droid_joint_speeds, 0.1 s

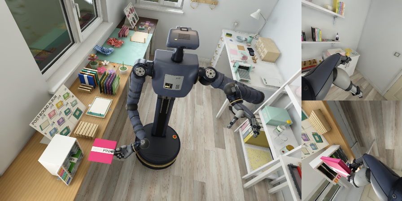R joints 12 11 -29 82 -53 -95 -93, 497 -348 174, 42 -87 25, -2 -29 -96, 10, tips 15 33 124, 24 59 125, 6 58 125, -10 43 56, -22 42 51. L joints 59 73 -29 141 37 -99 123, 495 330 595, 78 -23 -58, -41 -89 -20, 96, tips 15 12 123, 21 -106 124, 4 -106 125, -13 -107 122, -28 -104 102. Torso joints 816. Base. Camera 988 -125 1263, -68 -1 -74, -10 99 8

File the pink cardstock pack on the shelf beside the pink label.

[0.00, 0.00, 0.00, -0.01, 0.00, 0.00, 0.00, 1.00, 0.000, 0.000, 0.000, 0.000, 0.000, 0.000, 0.000, 0.000, 0.000, 0.000, 0.000, 0.000, 0.000, 0.000, 0.000, -0.01, 0.01, 0.00, -0.01, 0.00, 0.02, 0.00, 0.00, 0.000, 0.000, 0.000, 0.000, 0.000, 0.000, 0.000, 0.000, 0.000, 0.000, 0.000, 0.000, 0.000, 0.000, 0.000, 0.000, 0.200, 0.000, -0.02]
